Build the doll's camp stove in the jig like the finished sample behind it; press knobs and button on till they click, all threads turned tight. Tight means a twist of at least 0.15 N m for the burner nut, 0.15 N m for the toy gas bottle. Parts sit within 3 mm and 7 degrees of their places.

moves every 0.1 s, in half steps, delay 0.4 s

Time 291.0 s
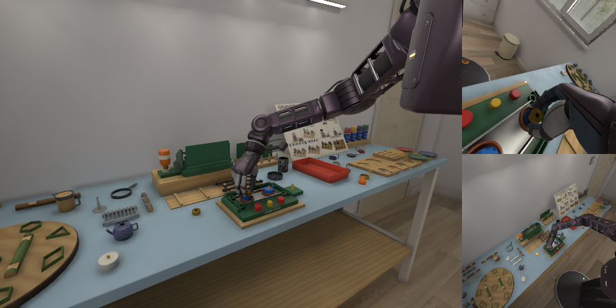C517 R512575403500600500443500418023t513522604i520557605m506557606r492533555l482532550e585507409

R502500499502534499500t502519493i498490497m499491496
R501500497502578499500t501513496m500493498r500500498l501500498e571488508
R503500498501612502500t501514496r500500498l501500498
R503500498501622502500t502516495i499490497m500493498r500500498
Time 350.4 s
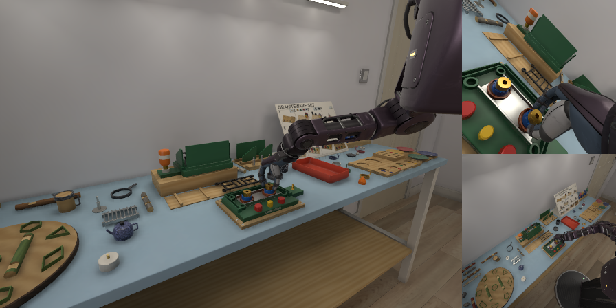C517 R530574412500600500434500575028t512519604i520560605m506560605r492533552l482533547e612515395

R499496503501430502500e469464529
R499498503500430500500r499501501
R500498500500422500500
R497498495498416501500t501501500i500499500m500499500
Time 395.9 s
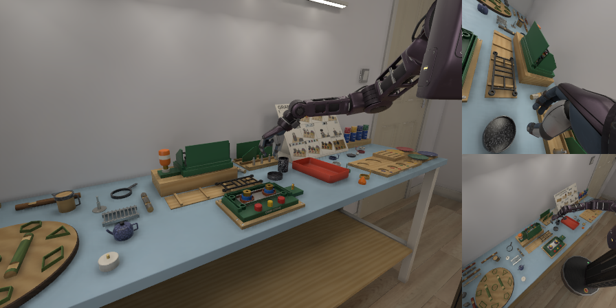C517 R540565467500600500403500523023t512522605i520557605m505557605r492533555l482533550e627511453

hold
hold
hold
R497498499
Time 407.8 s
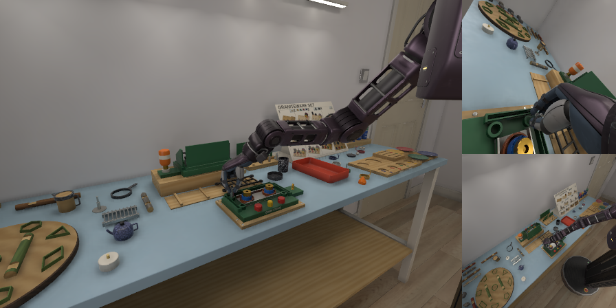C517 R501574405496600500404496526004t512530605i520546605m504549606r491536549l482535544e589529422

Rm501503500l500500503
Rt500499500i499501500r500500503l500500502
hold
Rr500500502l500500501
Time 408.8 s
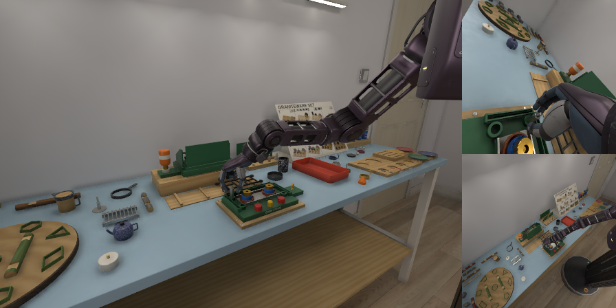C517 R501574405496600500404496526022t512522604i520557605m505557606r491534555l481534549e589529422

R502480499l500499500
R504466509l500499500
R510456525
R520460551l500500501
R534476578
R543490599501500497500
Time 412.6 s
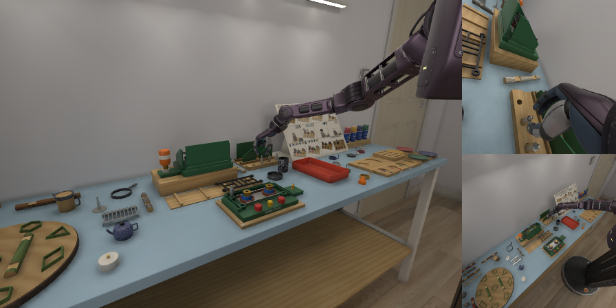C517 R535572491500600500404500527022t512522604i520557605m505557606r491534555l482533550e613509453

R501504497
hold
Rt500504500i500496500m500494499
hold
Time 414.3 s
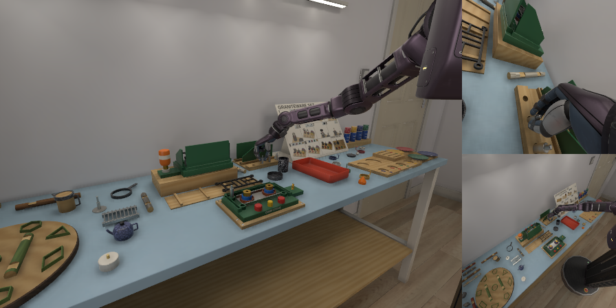C517 R535578491500600500404500527008t513526605i520545606m505548605r491534555l482533550e610512451

Rt500507498m499495498r500500498
Rr500500498l501500498
Ri500498500l501501498
Rr500501498
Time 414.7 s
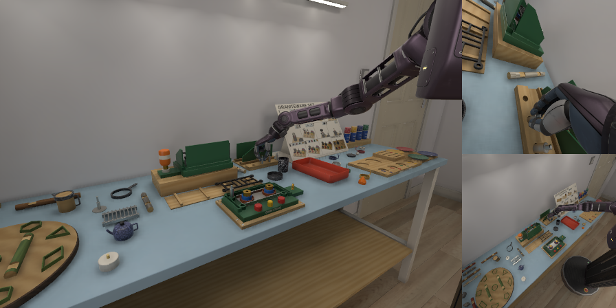C517 R535578491500600500404500527005t513528605i519545605m506547606r491533553l482533548e610512451

Rl500501498
R501494497t500508498m500495498
R501486497r500501499
R499468496m500494497r500501499
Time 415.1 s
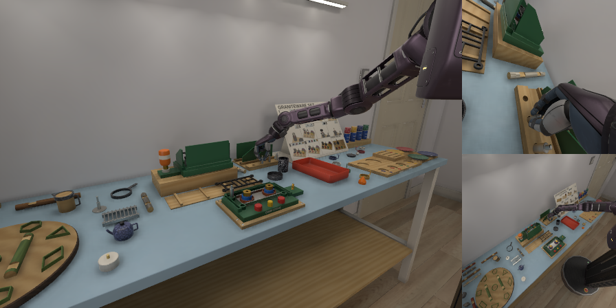C517 R535578491500600500404500527004t513529605i519545605m505547606r492533551l482533546e610512451

R497444488i499497499l500500499
R493428468500498500500r500501499e533474524
R486428444500496500500t500508497r500501499e533474521
R479442415500492500500t500509497r500501499
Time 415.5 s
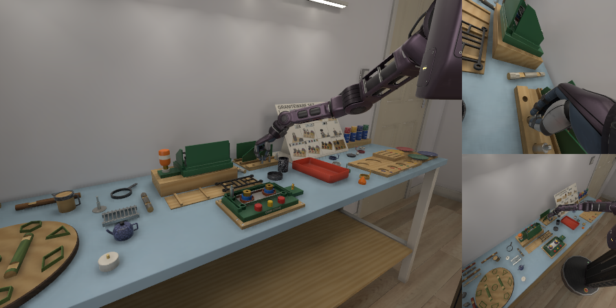C517 R535577491500600500404500527004t513529605i520545605m505547606r492534550l482534544e610511451

R471466394500492500500r500501499l500501499
R467486380499490498500m500493497
R466496376499490498500r500500499
R465498374498490501500
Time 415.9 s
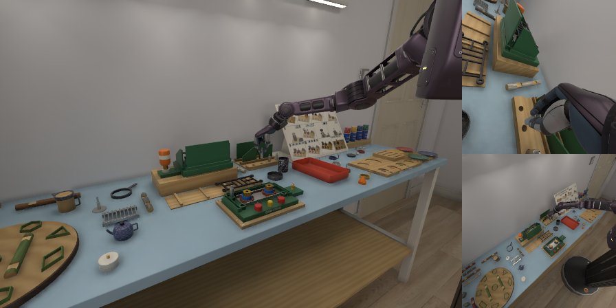C517 R534566486500600501403500526004t513529605i519544605m505547605r492536548l482534544e616507455

R467500377500490500500
R467500377500490500500
R464500377500490500500
R465500374498490501500
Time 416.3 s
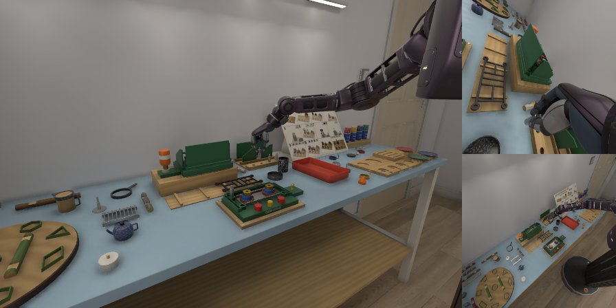C517 R528562466500600501402500520004t513529604i519545605m505547606r492536547l481535543e617509454

R466500376499490498500
R467500377499490498500
R466500376500490500500e445526458
R466502376500490500500t499509497i500498499m499493496
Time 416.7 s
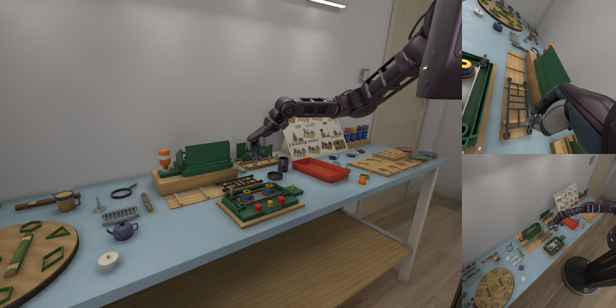C517 R522562443500600501401500514004t513529604i519545605m505547606r492536547l481535543e612515449

R466502378500490500500
R467510384500492500500
R471522397500492500500
R479532420
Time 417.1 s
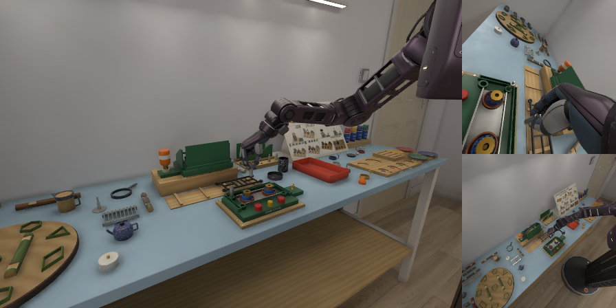C517 R516562420500600500400500508004t513529604i519545605m505547606r492536547l481535543e602521441

R487532449500496500500
R496524476
R499512491
hold
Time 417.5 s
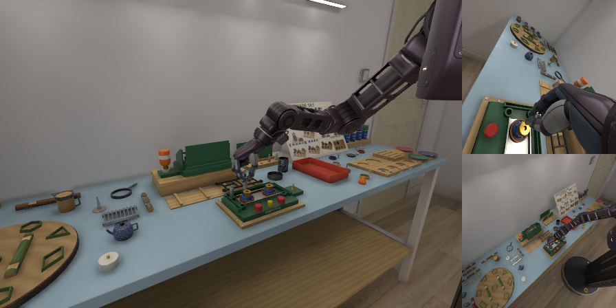C517 R510564399501600500400501502004t512529604i520544605m505547605r492536547l481535543e592526430

hold
hold
hold
hold
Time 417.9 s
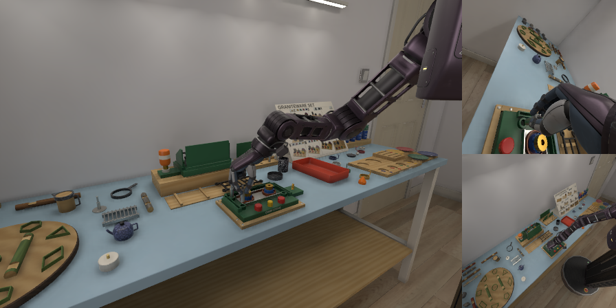C517 R508569392501600500400501501004t512529604i520544605m505547605r492536547l481535543e590528425

hold
R501502497
R501506497
R501514497
R499518498
R499518498
R499514498
hold
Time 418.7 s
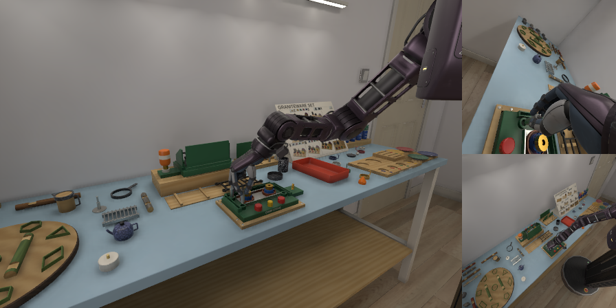C517 R508569392501600500400501501004t512529604i520544605m505547605r492536547l481535543e590528425

hold
hold
R502502499
R502504499
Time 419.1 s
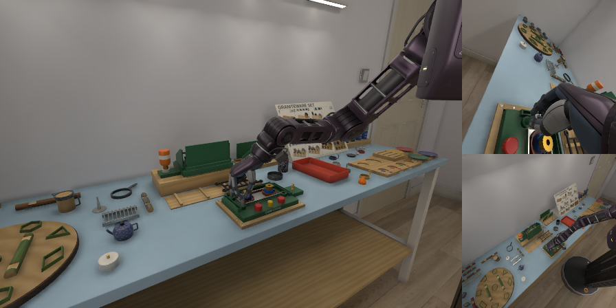C517 R508572392501600500400501501004t512529604i520544605m505547605r492536547l481535543e591529424

R502506499
R499506498t499507498i500499500m500494498
Rt500502499m500498499
Rt500499500i500501500m500501500
Rt500497500i500503500m500503500
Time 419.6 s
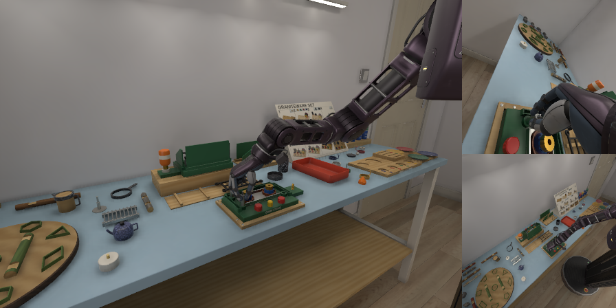C517 R508573392501600500400501501004t512529604i520544605m505547605r492536547l481535543e591529424

Rt500495500i500506500m500505500
Rt500492500i500512500m500509500r500498502l500499503
Rt500495500i500509500m500507500r500497503l500499502
Rt500498500r500499505l500499504
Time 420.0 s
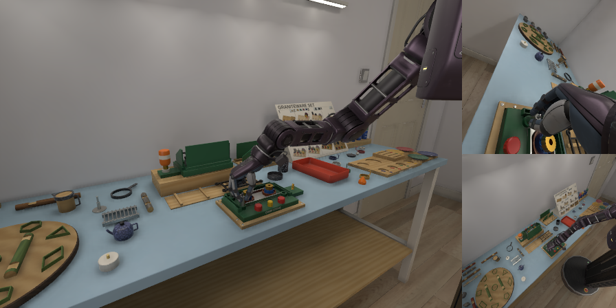C517 R508574392501600500400501501005t512528604i520544605m505548605r492536547l481535543e591529424

Rr500500504l501498503
Ri500501500r500500503l501498503
Rl501499502
Rr500500502
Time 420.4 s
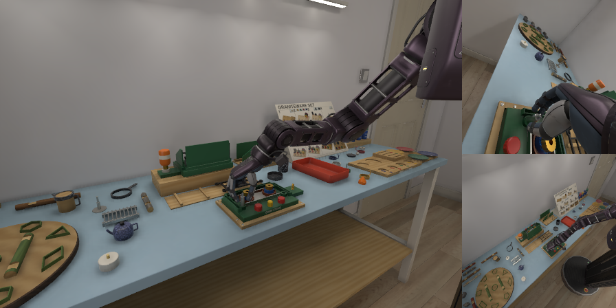C517 R508574392501600500400501501021t512521604i520554605m505556605r492534549l481535544e591529424

Rr500500502l500500502
hold
Rr500500501
hold
R501492497
R502478499
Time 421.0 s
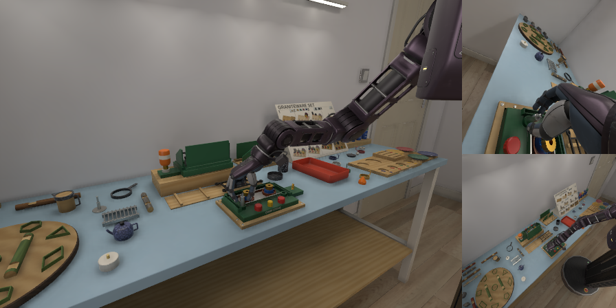C517 R508574392501600500400501501022t512522604i520557605m505557605r492534554l482533549e591529424

R505464511
R511454531
R521460559e524476554
R532474587
R540490608
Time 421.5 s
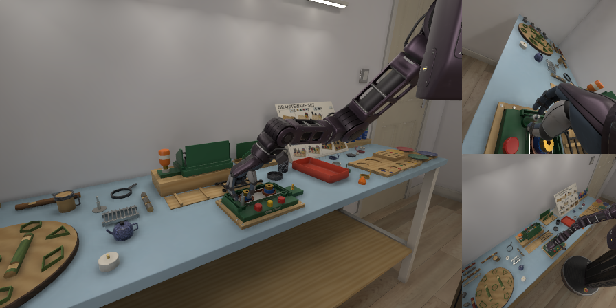C517 R508572392500600500400500501022t512522604i520557605m505557605r492534555l482533550e591529424

R543498616
R544500618
R544502618
R544502618
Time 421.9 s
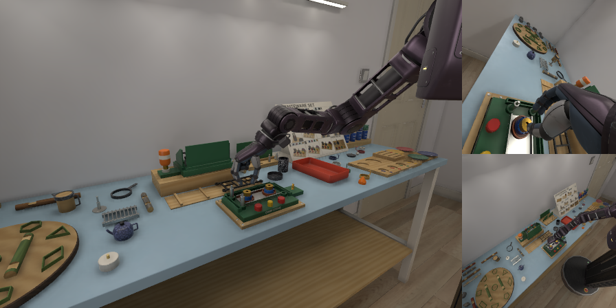C517 R513565404500600500400500501022t512522604i520557605m505557605r492534555l482533550e595525432

R541502617
R542500619
R542502619e546454539
R544500618
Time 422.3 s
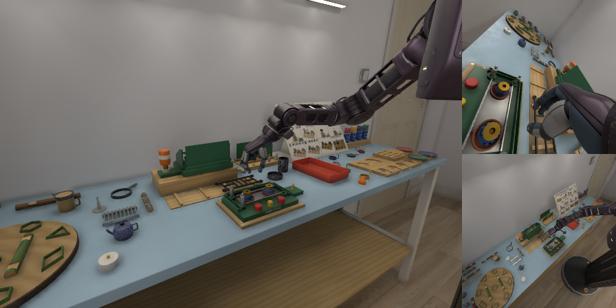C517 R521566427501600500400501500022t512522604i520557605m505557605r492534555l482533550e607520444

R544500618
R543500616
R544502618501502502500
R544502618
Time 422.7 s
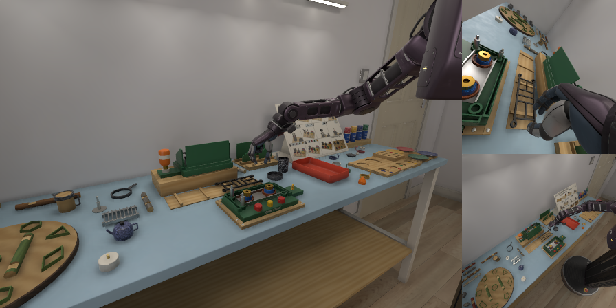C517 R529566452500600500400500500022t512522604i520557605m505557605r492534555l482533550e618510454

R544502618
R541502613
R537504603
R530510579
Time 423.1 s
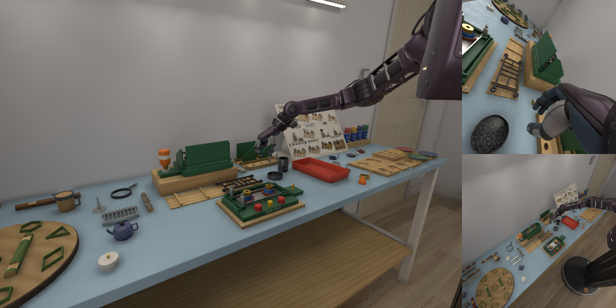C517 R537566472500600500400500501022t512522604i520557605m505557605r492534555l482533550e621506456

R519514550
R510512522
R505506507
hold
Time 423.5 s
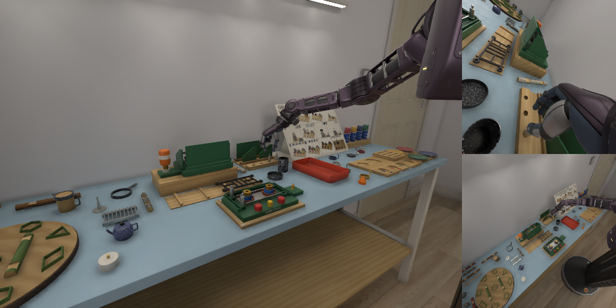C517 R544567493500600500400500501022t512522604i520557605m505557605r492534555l482533550e619504457

hold
hold
hold
hold
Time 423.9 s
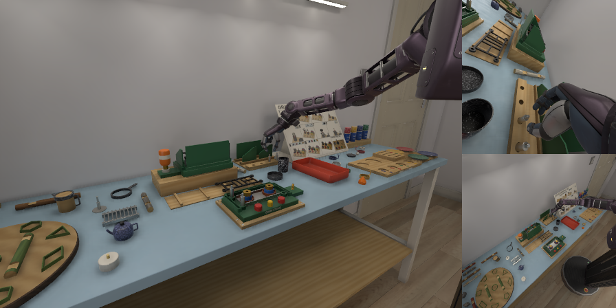C517 R546569498500600500400500501022t512522604i520557605m505557605r492534555l482533550e614505456

hold
R498502494
R496508491
R495518489
R496526491
R497530492
R498530494
R501526497
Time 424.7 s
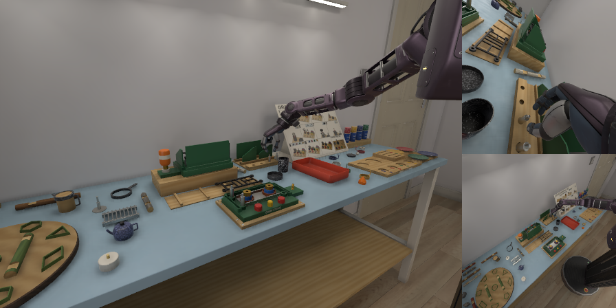C517 R545570497500600500400500501022t512522604i520557605m505557605r492534555l482533550e614506456

R501518497
R501508497
hold
hold
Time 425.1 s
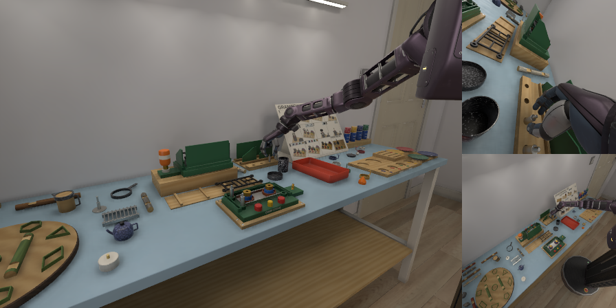C517 R545575496500600500400500501022t512522604i520557605m505557605r492534555l482533550e611508454

Rt500505500i500496500m500495500
hold
Rt500505500i500496500m500495500
Rt500505500i500496500m500494500
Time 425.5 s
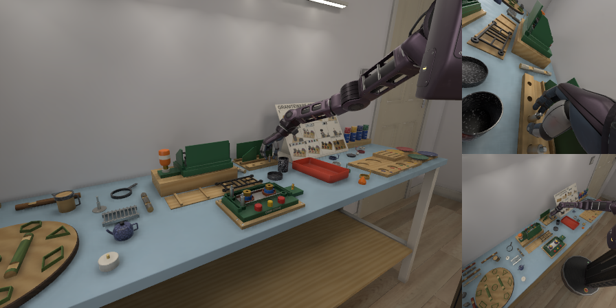C517 R545578496500600500400500501022t512522604i520557605m505557605r492534555l482533550e609509453

Rt500504500i500496500m501495500
Rt500504500i500496500m500494500
Rt500501500i500495500m500498499
Rt500500499i500495500m500499499
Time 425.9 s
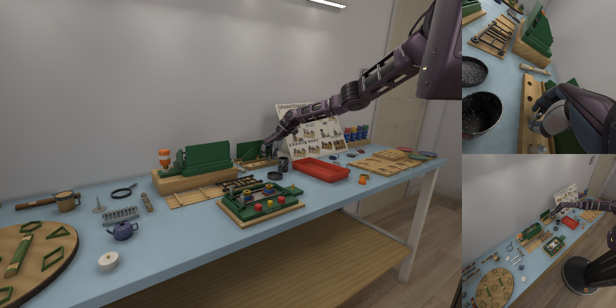C517 R545578496500600500400500501012t512527605i520552605m505551606r492534555l482533550e609509453

Ri500495500
Rt500502499i500497500
Rt501507499i499499499m500497499
Rt501509498i499499499m500496499r500500498l500500498
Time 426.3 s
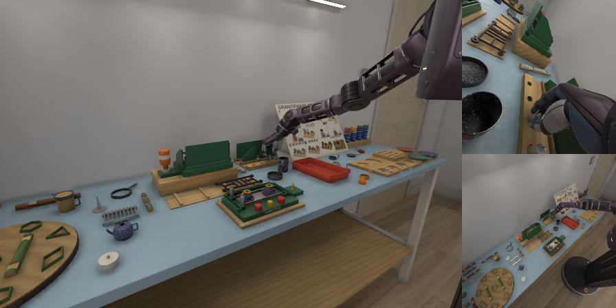C517 R545578496500600500400500501007t513528605i520548605m505548606r492534555l482533550e609509453

Rl501500498
Ri499497499m500496498r500500497
Rl501500498
Rm499495498r500500498
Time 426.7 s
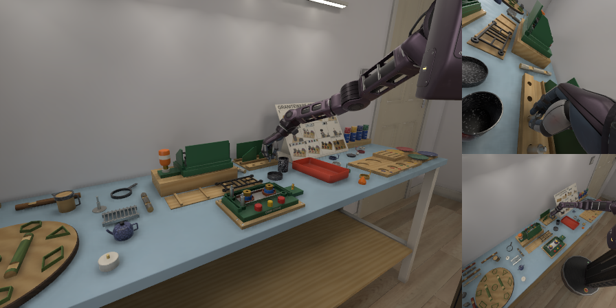C517 R545578496500600500400500501005t513529604i520546605m505548606r492534555l482533550e609509453

hold
Rr500500498l500501498
hold
Ri499496498
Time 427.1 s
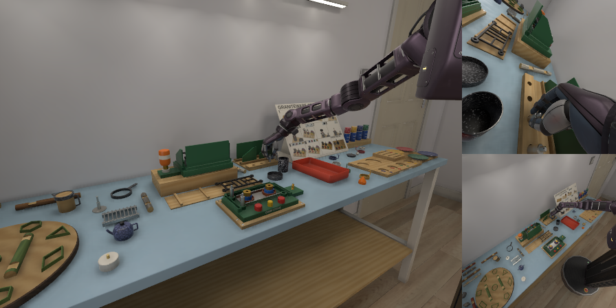C517 R545578496500600500400500501005t513530604i520547606m506548605r492534552l483533547e609509453

Rt500507498r499501499l500501499
hold
R501496497r500501499l500501499
Rt500508498r500501499
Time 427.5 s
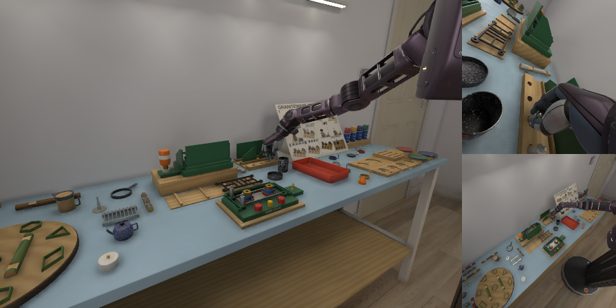C517 R545578496500600500400500501004t513530604i520546605m505547606r492534550l482533545e609509453

hold
Rm500495497r500501499l500500499
Rr500501499
hold
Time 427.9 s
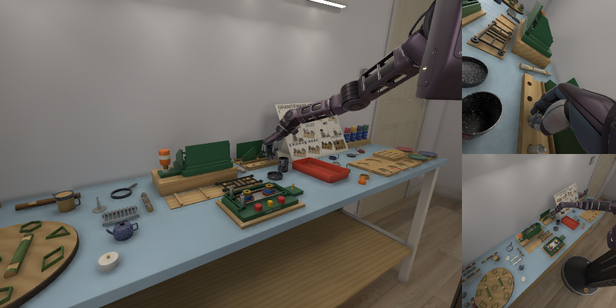C517 R545578496500600500400500501004t513530604i520546605m505547606r492535549l482535544e610509453

R501490497t500509497r500501499
R499480496
R497462485
R495452467
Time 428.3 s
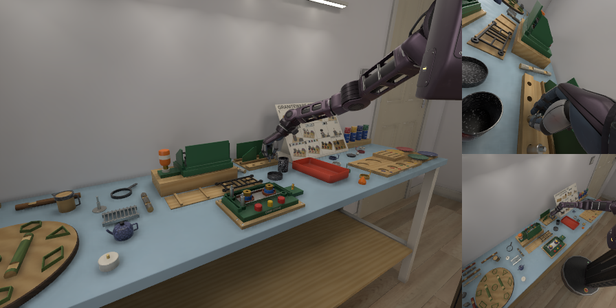C517 R545578496500600500400500501004t513530605i520546605m505547605r492536548l482535543e610509453

R492452435e567476520
R488464404
R485476382
R480482371
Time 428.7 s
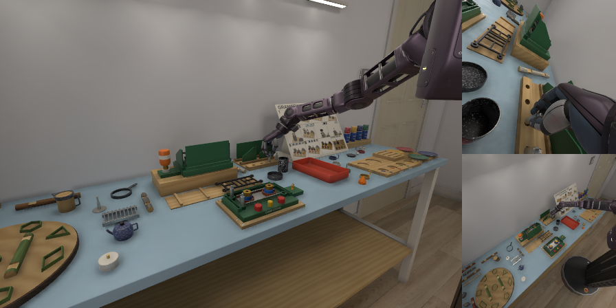C517 R544572494500600501400500501004t513530604i520546605m505548605r492537547l482535543e615507455

R480484368
R479484369
R480486371
R480486371
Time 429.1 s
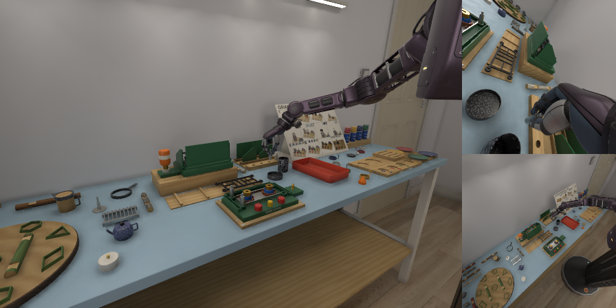C517 R542567475500600501400500501004t513530604i520546605m505548605r492537547l482535543e626504457

R479488369
R481494373
R482508381
R485520396499498498500
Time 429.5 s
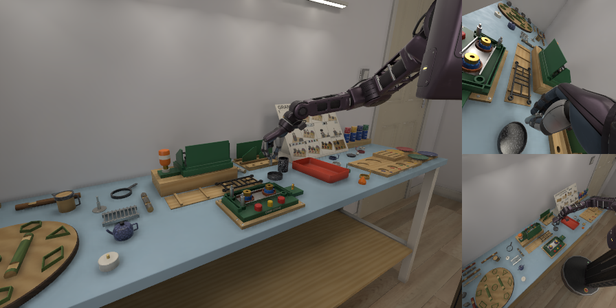C517 R538564451500600501400500501004t513530604i520546605m505548605r492537547l482535543e627507455

R488526426
R492522457
R498514482
hold
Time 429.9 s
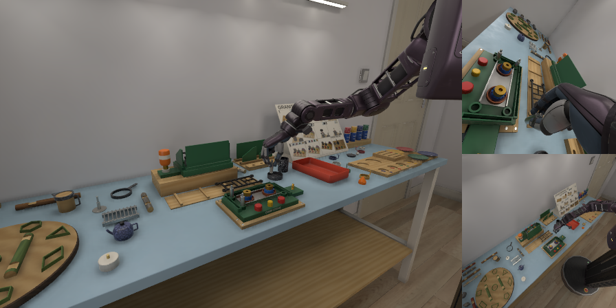C517 R535565429500600501400500501004t513530604i520546605m505548605r492537547l482535543e622516450

hold
hold
hold
Rt499508498
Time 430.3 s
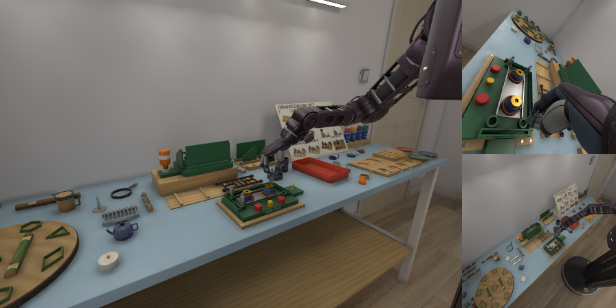C517 R534568424500600500400500501004t513530604i520546605m505548605r492537547l482535543e620519447

hold
hold
hold
R499500498
R497502499
